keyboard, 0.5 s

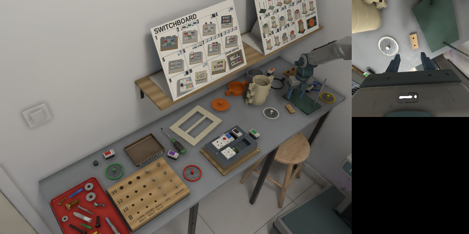R 616 1060 1122, -1 100 0, 99 1 14, 56. Base. Camera 1182, 0 74 68, 100 0 0

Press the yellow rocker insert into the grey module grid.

> d96 f5 w91 q22
